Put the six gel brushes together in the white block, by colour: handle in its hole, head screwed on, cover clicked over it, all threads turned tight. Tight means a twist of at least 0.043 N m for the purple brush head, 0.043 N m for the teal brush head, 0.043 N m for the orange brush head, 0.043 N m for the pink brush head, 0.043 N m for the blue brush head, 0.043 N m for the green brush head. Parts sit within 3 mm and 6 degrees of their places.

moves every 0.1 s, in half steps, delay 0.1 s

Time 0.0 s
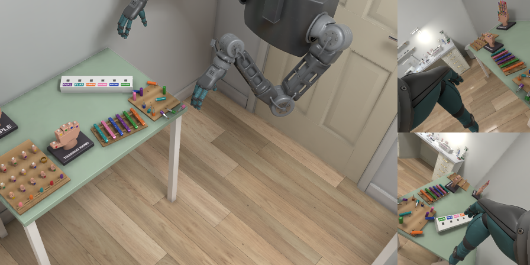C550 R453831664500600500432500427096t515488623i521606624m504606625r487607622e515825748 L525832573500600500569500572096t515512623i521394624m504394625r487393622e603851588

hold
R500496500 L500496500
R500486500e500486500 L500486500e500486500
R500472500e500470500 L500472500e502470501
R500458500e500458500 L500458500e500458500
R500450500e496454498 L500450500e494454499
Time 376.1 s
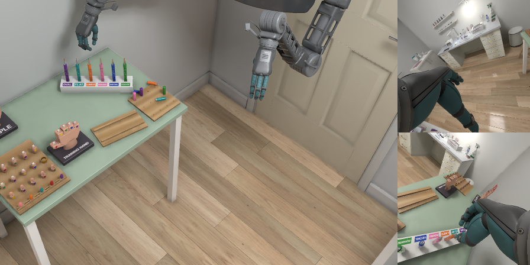C550 R410834639505600508447509416018t515530624i524563625m506563625r490540566e486805712 L566799556500600500521500598096t515512623i521394624m504394625r487393622e624818611

R520516500501460498500
R519518502501458498500
R519522502500460500500
R518526499500460500500
R517532501500460500500
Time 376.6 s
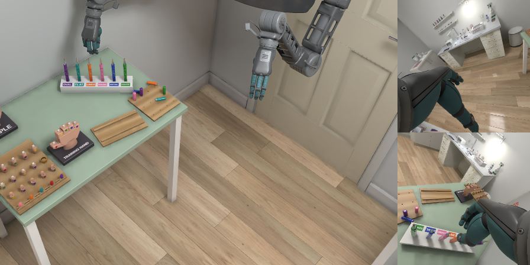C550 R415839639501600509481509402018t515530624i524563625m506563625r490540566e485803713 L566799556500600500521500598096t515512623i521394624m504394625r487393622e624818611

R515544500500464500500
R514558502500472500500
R510564502500482500500
R504560502
R500548500
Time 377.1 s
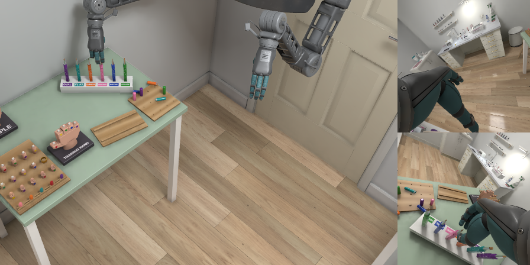C550 R418852639499600509506509401018t515530624i524563625m506563625r490540566e485804713 L566799556500600500521500598096t515512623i521394624m504394625r487393622e624818611

R500536500
R500524500
R500514500
R500506500
hold
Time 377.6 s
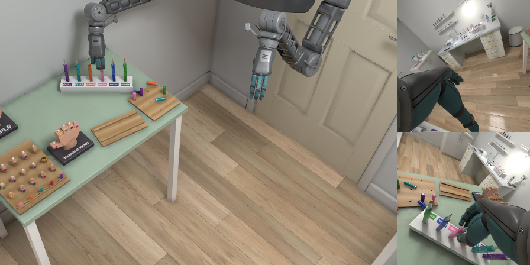C550 R418859639499600509506509401018t515530624i524563625m506563625r490540566e486806711 L566799556500600500521500598096t515512623i521394624m504394625r487393622e624818611

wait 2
R498500499501502498500t500504500i500497500m500496500
R498500499501504498500
R498500499500508500500m500496500
R498500499500516500500t500504500i500497500m500496500
R500500500500546500500
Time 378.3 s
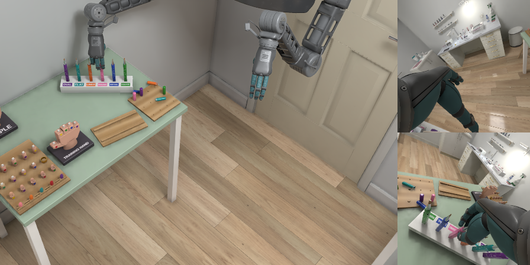C550 R418859639500600510503510401011t515534624i524560625m506560625r490540566e486806711 L566799556500600500521500598096t515512623i521394624m504394625r487393622e624818611

R500500500500580500500t500501500i500497500
R502502501500598500500t500502499i500501500m500499499
R500500500500602500500t501507497i499499499m500497498r500500498
R498500499500602500500t502511497i499498499m499495498r500500497
R498500499500602500500i499496499m499495498e560554443
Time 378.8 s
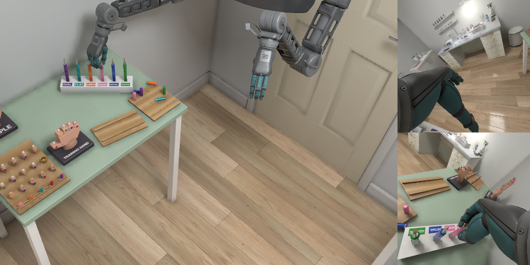C550 R418860639507599508441510420008t515535624i524559625m507558625r490540566e498813711 L566799556500600500521500598096t515512623i521394624m504394625r487393622e624818611

R498500499502604501500r500500497
R500500500502604501500i499495499m500494498r500500497e538544423
R500500500502602501500t501509497e515526437
R499500502500602500500r500500497e493514447
R499500502500604500500e482512442
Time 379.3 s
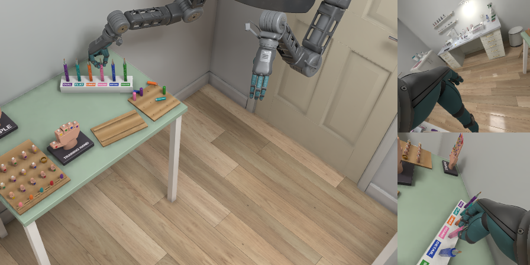C550 R418860639510599499401510498006t515537624i523558625m506557625r490540561e509824695 L566799556500600500521500598096t515512623i521394624m504394625r487393622e624818611

R499500502502604501500r500501497
R500500500503602499500
R501500498501602498500e481504398
R502500501501602498500t500509497r500501498
R501500503501604498500
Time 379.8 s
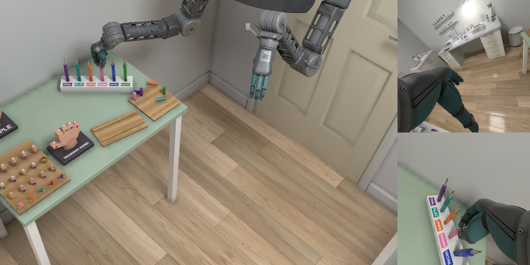C550 R417860639506599490438511578006t515537624i523558625m506557625r490541558e506827674 L566798556500600500521500598096t515512623i521394624m504394625r487393622e624818611

R500500500501604498500
R499500497500596500500r500502499e479472384
R501500498502560501500
R505502498501524498500e499490458
Rt501508498
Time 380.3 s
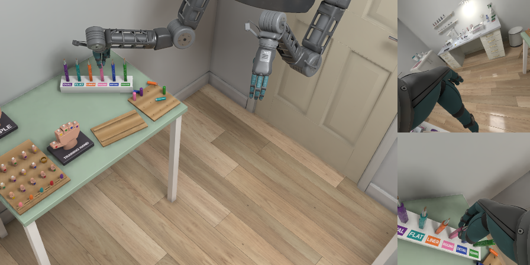C550 R417860639497599488514512598006t515536624i523558625m506557625r490543555e501822649 L566799556500600500521500598096t515512623i521394624m504394625r487393622e624818611

R500500500t501506498i500497499m500496498
Rt500504499i500498500m500497499
R498500499500496500500t500502500i500499500m500499500
R498500499500486500500t500499500i500501500m500501500
R498498499500454500500t500497500i499503500m500503500
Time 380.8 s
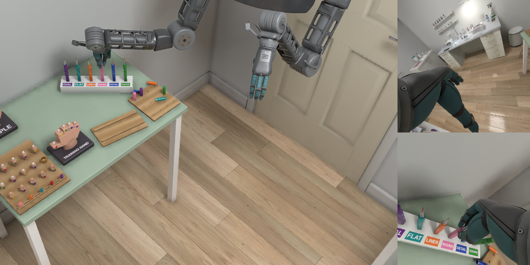C550 R417860639498599489515511598007t515536624i524558626m506557626r490544555e501822647 L566799556500600500521500598096t515512623i521394624m504394625r487393622e624818611

R500500500500420500500m500503500
R502502501500400500500i500502500
R502500501500396500500m500503500r500499503e536522597
R500500500500398500500t500499500r500497506
R497500501500398500500r500497507e517504610
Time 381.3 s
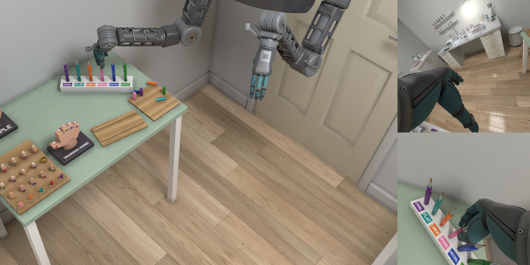C550 R418860639505599490451511586013t515533624i523561625m506561626r490543556e508827663 L566799556500600500521500598096t515512623i521394624m504394625r487393622e624818611

R498500499500398500500r500498507e493486641
R500498500500398500500e482472645
R499498502498396499500r500500503
R499500497496396498500
R499498497498398499500r500500501
